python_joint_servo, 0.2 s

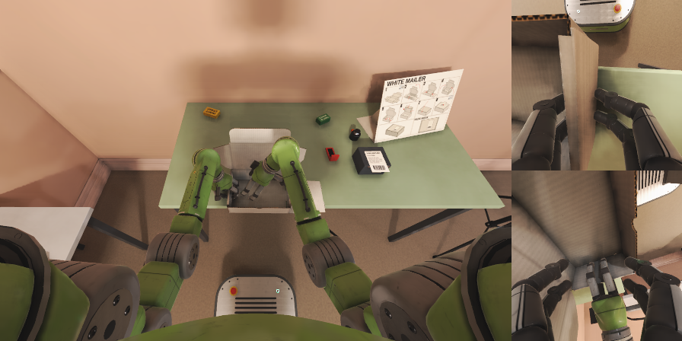R joints -16 -11 51 67 64 -118 -100, 481 18 117, 3 43 -90, -94 31 11, 82, tips 18 -49 146, 18 49 147, -18 50 147, -18 -49 147. L joints -4 -13 60 41 44 -105 -53, 494 116 19, 0 -20 -98, 0 98 -20, 5, tips 19 3 142, 18 -18 144, -18 -18 145, -18 2 142. Torso joints 761. Base. Head 0 57. Camera 102 0 814, 54 0 -84, 0 -100 0
right.servo_j([-0.271, -0.194, 0.883, 1.162, 1.115, -2.068, -1.744])
right.gripper.move(0.082)
right.move_thumb(0.018, -0.049, 0.146)
right.move_index(0.018, 0.049, 0.147)
right.move_middle(-0.018, 0.050, 0.147)
right.move_ring(-0.018, -0.049, 0.147)
left.servo_j([-0.078, -0.227, 1.043, 0.717, 0.775, -1.834, -0.923])
left.gripper.move(0.005)
left.move_thumb(0.019, 0.003, 0.142)
left.move_index(0.018, -0.018, 0.144)
left.move_middle(-0.018, -0.018, 0.145)
left.move_ring(-0.018, 0.002, 0.142)
torso.move(0.761)
base.move(0.000, 0.000, 0.000)
head.move(0.000, 0.999)

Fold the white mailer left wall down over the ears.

right.servo_j([-0.269, -0.108, 0.759, 1.139, 1.188, -1.946, -2.077])
right.gripper.move(0.081)
right.move_thumb(0.019, -0.049, 0.146)
right.move_middle(-0.018, 0.049, 0.147)
left.servo_j([-0.077, -0.228, 1.042, 0.718, 0.775, -1.833, -0.924])
left.gripper.move(0.000)
left.move_thumb(0.019, -0.001, 0.140)
left.move_index(0.018, -0.010, 0.141)
left.move_middle(-0.018, -0.010, 0.142)
left.move_ring(-0.018, -0.006, 0.137)
